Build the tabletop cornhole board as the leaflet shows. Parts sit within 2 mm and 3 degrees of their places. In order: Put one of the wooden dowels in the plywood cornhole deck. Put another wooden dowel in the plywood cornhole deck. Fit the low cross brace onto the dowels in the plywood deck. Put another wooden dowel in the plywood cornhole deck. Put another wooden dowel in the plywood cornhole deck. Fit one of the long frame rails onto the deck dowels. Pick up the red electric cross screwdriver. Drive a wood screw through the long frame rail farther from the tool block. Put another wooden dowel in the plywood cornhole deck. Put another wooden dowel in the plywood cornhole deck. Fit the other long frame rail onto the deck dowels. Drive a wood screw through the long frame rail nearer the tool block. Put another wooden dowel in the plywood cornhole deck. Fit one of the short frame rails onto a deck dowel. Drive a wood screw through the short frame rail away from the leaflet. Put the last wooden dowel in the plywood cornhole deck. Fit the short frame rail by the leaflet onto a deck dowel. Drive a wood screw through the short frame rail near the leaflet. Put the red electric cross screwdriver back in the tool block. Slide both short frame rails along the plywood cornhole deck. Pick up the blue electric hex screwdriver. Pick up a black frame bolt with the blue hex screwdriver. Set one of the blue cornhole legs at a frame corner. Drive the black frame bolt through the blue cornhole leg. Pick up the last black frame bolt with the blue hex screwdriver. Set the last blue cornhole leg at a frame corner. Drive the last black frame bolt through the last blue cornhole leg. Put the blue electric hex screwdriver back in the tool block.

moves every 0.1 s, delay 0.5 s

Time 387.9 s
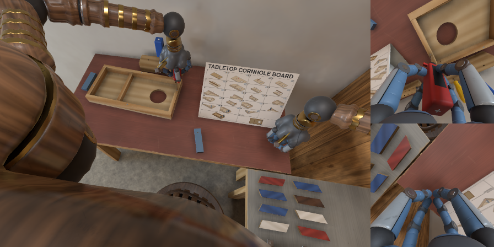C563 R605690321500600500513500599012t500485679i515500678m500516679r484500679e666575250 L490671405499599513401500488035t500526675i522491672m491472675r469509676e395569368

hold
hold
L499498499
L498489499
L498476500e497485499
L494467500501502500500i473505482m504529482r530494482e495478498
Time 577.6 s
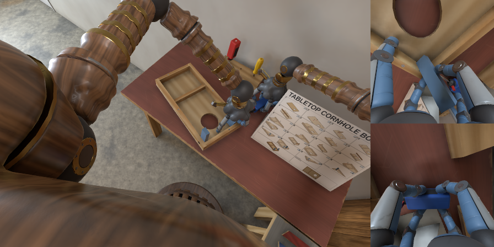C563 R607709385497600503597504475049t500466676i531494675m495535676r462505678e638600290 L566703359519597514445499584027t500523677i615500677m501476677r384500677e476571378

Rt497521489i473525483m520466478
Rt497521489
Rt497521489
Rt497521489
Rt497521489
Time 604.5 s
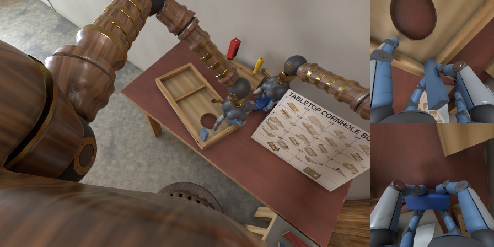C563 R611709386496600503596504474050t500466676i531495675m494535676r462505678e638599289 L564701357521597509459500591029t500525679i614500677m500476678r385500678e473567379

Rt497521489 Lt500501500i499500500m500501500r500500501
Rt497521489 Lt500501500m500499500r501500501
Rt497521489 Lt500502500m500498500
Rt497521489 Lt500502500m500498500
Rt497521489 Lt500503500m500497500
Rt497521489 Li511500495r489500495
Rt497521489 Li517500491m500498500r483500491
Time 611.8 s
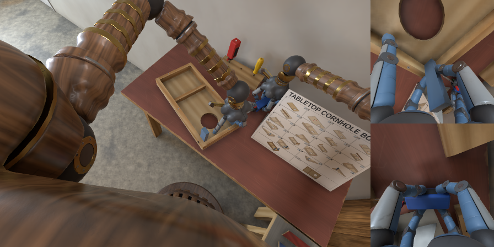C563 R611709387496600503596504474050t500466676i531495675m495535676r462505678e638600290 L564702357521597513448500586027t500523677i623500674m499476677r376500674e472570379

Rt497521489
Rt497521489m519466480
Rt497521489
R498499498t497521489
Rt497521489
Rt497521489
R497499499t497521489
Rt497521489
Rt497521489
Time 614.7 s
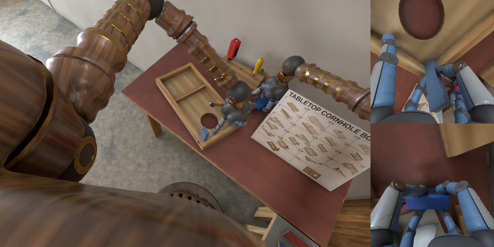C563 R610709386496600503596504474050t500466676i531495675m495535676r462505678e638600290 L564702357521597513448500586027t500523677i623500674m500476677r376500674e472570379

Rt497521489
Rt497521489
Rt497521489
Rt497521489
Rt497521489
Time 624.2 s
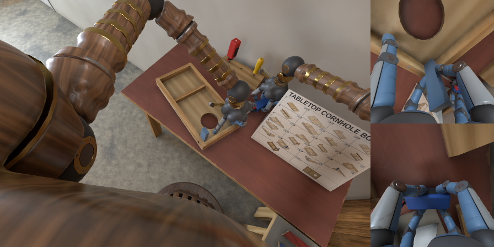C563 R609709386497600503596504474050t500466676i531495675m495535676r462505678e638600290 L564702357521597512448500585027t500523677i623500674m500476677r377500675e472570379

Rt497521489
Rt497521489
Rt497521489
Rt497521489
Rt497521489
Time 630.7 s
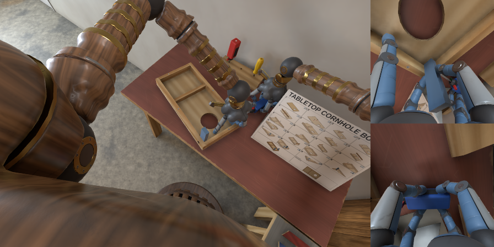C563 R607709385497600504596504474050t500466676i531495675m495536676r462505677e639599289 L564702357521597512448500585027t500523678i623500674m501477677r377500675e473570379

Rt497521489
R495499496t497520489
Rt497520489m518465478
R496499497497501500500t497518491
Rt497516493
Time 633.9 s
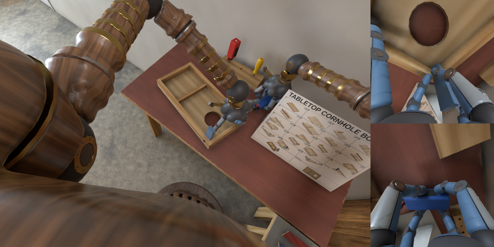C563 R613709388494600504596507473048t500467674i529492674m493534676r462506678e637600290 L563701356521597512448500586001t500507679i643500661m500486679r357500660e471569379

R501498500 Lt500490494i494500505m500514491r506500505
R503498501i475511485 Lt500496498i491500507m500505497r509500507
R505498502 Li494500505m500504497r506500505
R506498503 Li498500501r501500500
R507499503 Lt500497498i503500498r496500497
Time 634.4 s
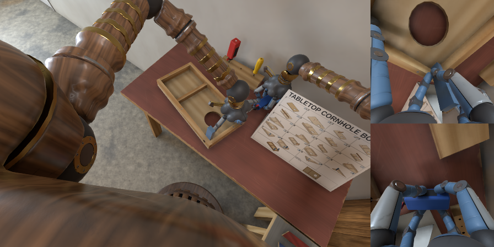C563 R613709388494600505596507473048t500467674i529492674m492534676r461506678e637600289 L563701356521597512448500586000t500507679i643500661m500491680r357500660e471569379

R504499502t500520490r534489481
Lt500498498
R499497499 Li504500497
Lm500504498r498500498
Ri475512485m504470484r534488482
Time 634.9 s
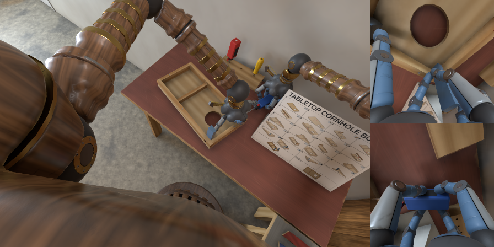C563 R616709390495600504596506473048t500467675i528492674m492534676r461506678e636600291 L563701356521597512448500586000t500506679i633500668m500490679r367500668e471569379

hold
hold
Lt500498499
R498498499
hold
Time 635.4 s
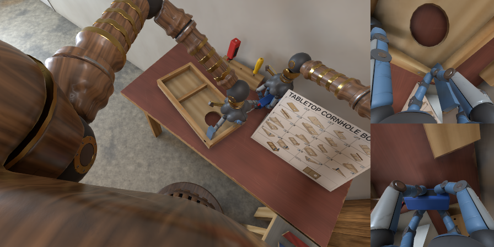C563 R616709390495600504596506473048t500467675i528492674m492534676r461506678e636600291 L563701356521597512448500586000t500507678i637500665m500490679r366500667e471569379

hold
Ri475512485r534487482 L502488501r497500497
L505476503t500502500i501500499m500499499r494500495
Re495502505 L503463502t500516502i505500496m500487501r491500493e499473501
R499495499 L500454501t500523501m500475501r491500493e496466500
R499482499e501493503 L497451501t500523501m500476501r492500494e491463500
R498469499e505484502 L492454502500499500500t500516499i505500495e487466500
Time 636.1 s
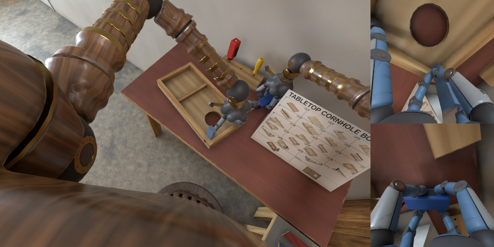C563 R616709390495600504596506473048t500467675i528492674m491534676r461505678e636600291 L563699356521597512448500586000t500507678i638500665m500490679r368500669e471568379

R494463502502499498500t500521489r534487482e506480502 L477469509500495500500i504500496r495500496e475476502
R488466505505498495500e505481503 L461488516500491500500i504500496r495500496e464488503
R483469509508498491500 L454497520499489500500t500501500r495500495e460494502
R479473510510497488500 L452499520499489500500r495500496e460495500
R477475511511496488500 L452500520500490500500t500499500m500501499r495500496e458495499
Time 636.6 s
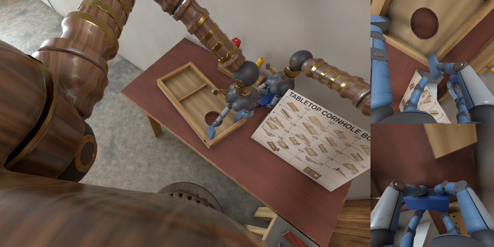C563 R616702390495600504596506473048t500467675i528493674m491534676r461505678e638596290 L563675358521597513448500585046t500532679i642500661m500467679r361500664e466549379

R478475511511496488500m506471485r534486482 L453500520500490500500m500501500e459496497
R478474511511496487500 L454500519500490500500r499500499e461496495
R477475511511497487500 L454500518500490501500r499500499e461495494
R478475511512497488500 L454499519500490501500e464495492
R478476511512496488500 L457500518500490500500e467495491
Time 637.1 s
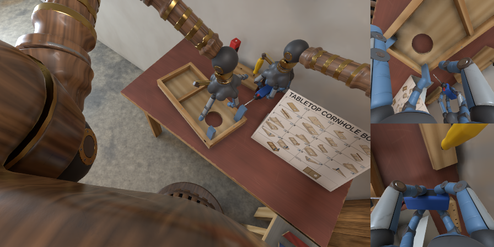C563 R608687396512597520597492478048t500467675i528493674m491534676r461505678e641584292 L539672369519597516432501574051t500536679i642500661m500465679r355500659e444544379

R478477510511496487500e486508512 L466500514500492500500
R479475511511496487500e486524508 L477499509500494501500
R479477511511496488500e485528507 L489499504
R480477511512497488500e484528507
R482479510512497487500e483530506
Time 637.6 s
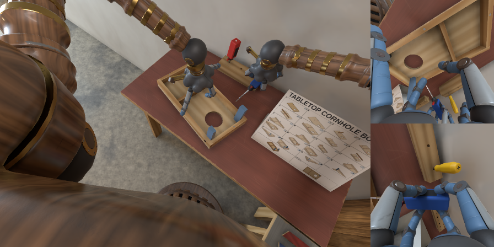C563 R596673404533584542594473480048t500467675i528493674m491534676r461504678e636575299 L514672380515597519419501559050t500535679i642500661m500465679r355500659e421540375

R483481511512496487500e483528505 L500499499501500500500
R487484512512496487500t500522488m507472486e483525505
R489487514512496487500e482524505 L500499498
R493489521513496487500e481525504
R497491529513496487500e478525505
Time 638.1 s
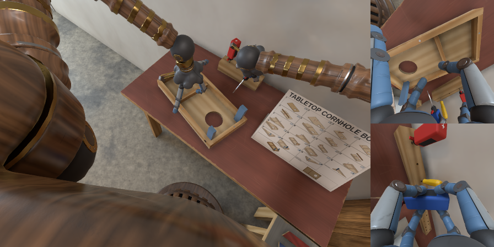C563 R585660412548563561587455479048t500467675i528493674m490534676r460504678e629589303 L508672383514597520416501555050t500535679i642500661m500465679r355500659e417539374

R502495531512496487500e478522505
R504498531512496487500e479520504
R506501528512496487500e479517505
R506503524511496488500e480517503
R505508517507497492500e482519500
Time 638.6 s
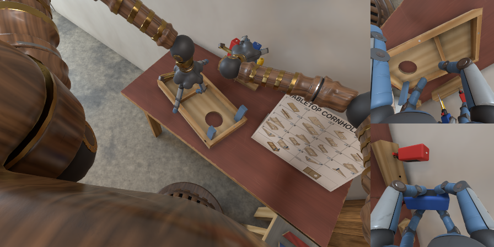C563 R581652424555534576575440472048t500467675i528493674m490534676r460504678e619602305 L508672383514597520416501555050t500535679i642500661m500465679r355500659e417539374

R504513509503498496500e486515500
R502508503
hold
hold
hold
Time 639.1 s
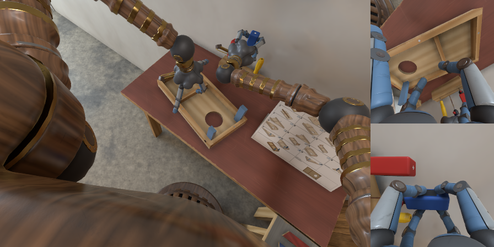C563 R583654440555506583562431464048t500467675i528493674m490534676r460504678e608612306 L508672383514597520416501555050t500535679i642500661m500465679r355500659e417539374

hold
R501499499
hold
L502499498
R501498498
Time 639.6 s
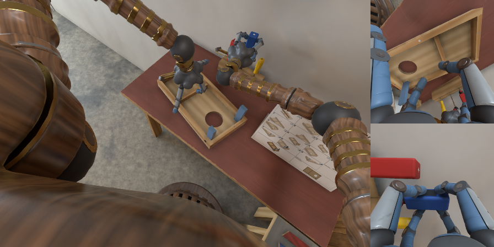C563 R583656441555506584562430464048t500467675i528493674m490534676r460504678e607614306 L508672383514597520416501555050t500535679i642500661m500465679r355500659e417539374

Rt500523487i475511484r534485482
hold
hold
R502498497
R504499496501501500500m508472487
hold
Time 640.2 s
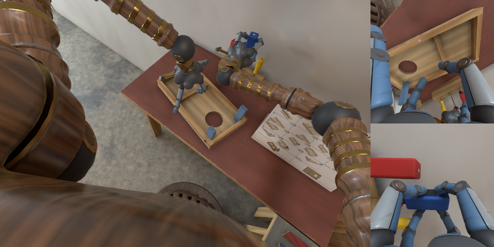C563 R584656441555506584562430464048t500467675i528493674m490534676r460504678e607614306 L509672383514597520416501555050t500535679i642500661m500465679r355500659e417539374

hold
hold
hold
hold
R502498497
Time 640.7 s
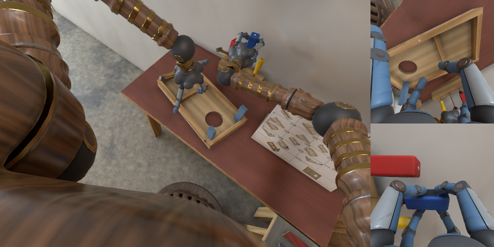C563 R585656440555505583562431463048t500467674i528493674m490534676r460504678e608614306 L509672383514597520416501555050t500535679i642500661m500465679r355500659e417539374

hold
R501498498
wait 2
R499498499
R499498500
R500501499
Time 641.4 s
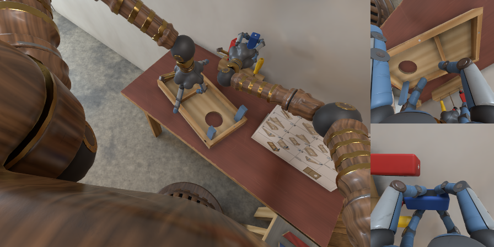C563 R585656440555505583562431463048t500467674i528493674m490534676r460504678e608614306 L509672383514597520416501555050t500535679i642500661m500465679r355500659e417539374

R500503498
R500504498
R501504498
R501505498
R500504498
R500501498
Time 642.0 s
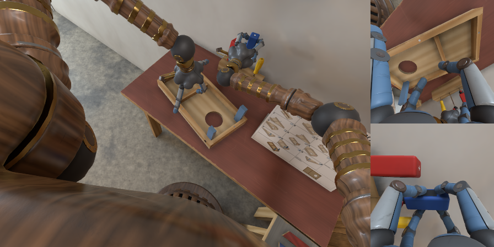C563 R584657440555505583562431463048t500467674i528493674m490534676r460504678e607615306 L509672383514597520416501555050t500535679i642500661m500465679r355500659e417539374

Rt500523487m509473487r533485483
hold
hold
R501509499
R501520499
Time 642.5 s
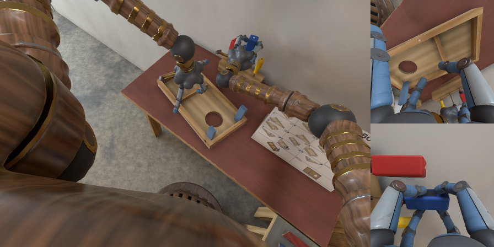C563 R584660440555505583562431463048t500467674i528493674m490534676r460504678e606616306 L509672383514597520416501555050t500535679i642500661m500465679r355500659e417539374

R500525498e484519495
R500522498e484518495
R500517498
R500509498
R500503498
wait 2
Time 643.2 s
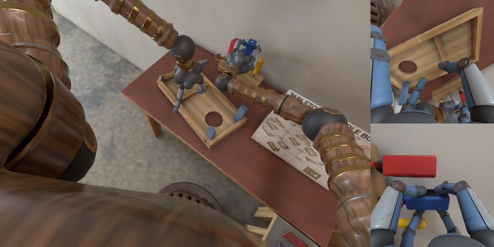C563 R585669440556505583562430463048t500467674i528493674m490534676r460504678e601623304 L509672383514597520416501555050t500535679i642500661m500465679r355500659e417539374

R501498498500500500500t500518490i480508488m504479491r527493487
Rt500506497i493503497m502493498r509496497
Rt500499500i501500500m500501500r499500500
Rt500499500i502500500
Rt500499500i502500500m501501500r499500500
Rt500499500i503501500m502502500r499499500
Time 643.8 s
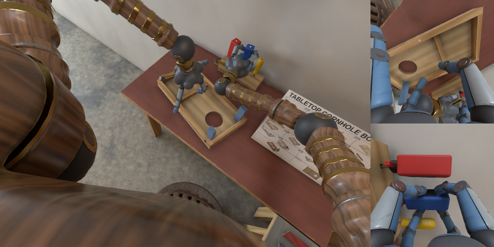C563 R585673440555505583562430463048t500467674i528493674m490535676r460505678e599625303 L509672383514597520416501555050t500535679i642500661m500465679r355500659e417539374

Rt500494501i509502502m503508501r495499500
Rt500483502i521505503m505517501r488496499
Rt500482503i519506504m508516502r490496500
Rt500489502i514505503m507510501r494497500
Rt500498502i507503502
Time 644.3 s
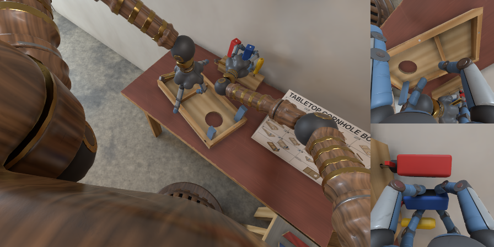C563 R585673440555505583562430463053t500464675i530492674m489537677r457505679e599625303 L509672383514597520416501555050t500535679i642500661m500465679r355500659e417539374

Rt500501501
Rm501500501
hold
Rr500499500
hold
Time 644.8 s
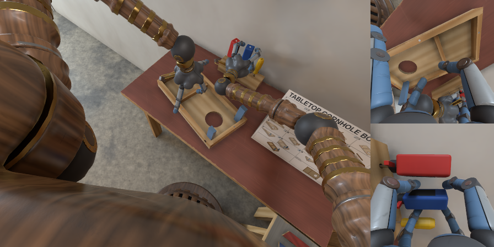C563 R585673440555505583562430463087t500447679i552499678m499553678r447501679e599625304 L509672383514597520416501555050t500535679i642500661m500465679r355500659e417539374

R500499499
R500499498 L499498498
R501499496t500499500 L493493495
R501499493 L486488493e480499493
R496498486 L482485491e471505490
R491498480 L481486491e476499490
R489499476 L482486492e483490490
R489498474 L483486492e484488489
R487494470 L484486491e478496488
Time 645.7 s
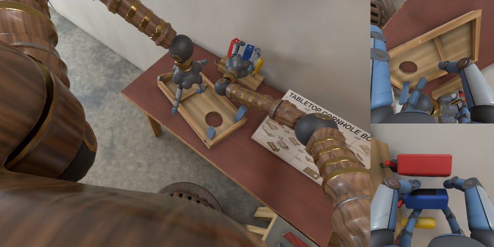C563 R585673439555505583562430463087t500447679i552499679m499553679r447500679e600625303 L505670382514597520416500555050t500535679i642500661m500465679r355500659e412538372

R485485469 L483485491e472503486
R489472476e512495496 L482487492e478500487
R493462485e513489501 L485489494
R497465491e509489503 L493493496
R499476494
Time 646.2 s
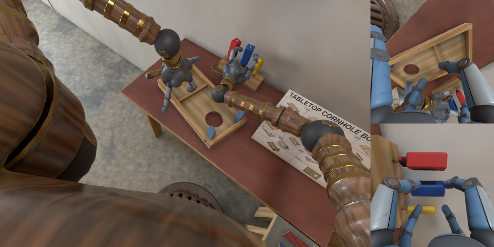C563 R578672426555506583562430464087t500446679i552499679m499553679r447500679e606628297 L495662378514597520416501555050t500535679i642500661m500465679r355500659e399534365

R500487497
hold
hold
hold
hold
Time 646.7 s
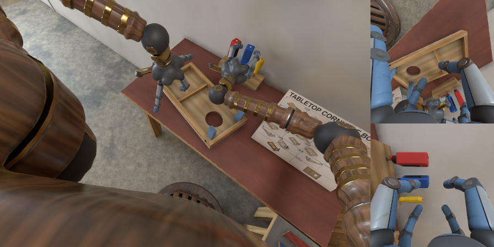C563 R574657418555506583562430464087t500446679i552499679m499553679r447500679e613624296 L489657376514597520416501555050t500535679i642500661m500465679r355500659e392532361

R500499498
hold
hold
hold
hold
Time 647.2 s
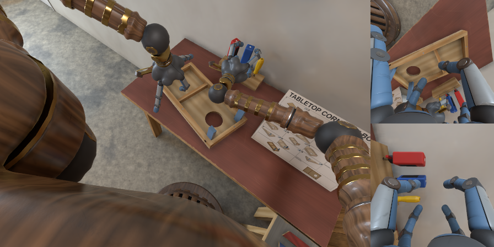C563 R574656418555505583562430463087t500446679i552499679m499553679r447500679e613624296 L489657376514597520416501555050t500535679i642500661m500465679r355500659e392532360

hold
hold
hold
hold
hold
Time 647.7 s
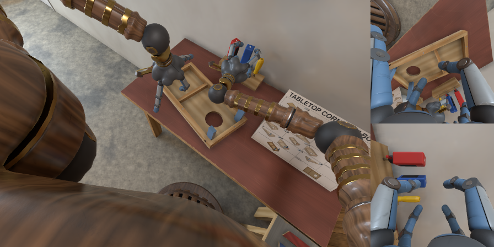C563 R574656418555505583562430463087t500446679i552499679m499553679r447500679e613624296 L489657376514597520416501555050t500535679i642500661m500465679r355500659e392532360

hold
hold
hold
hold
hold
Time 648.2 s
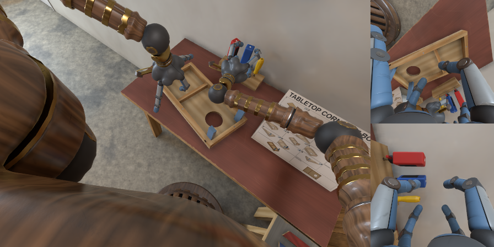C563 R574656418555505583562430463087t500446679i552499679m499553679r447500679e613624296 L489657376514597520416501555050t500535679i642500661m500465679r355500659e392532360

done
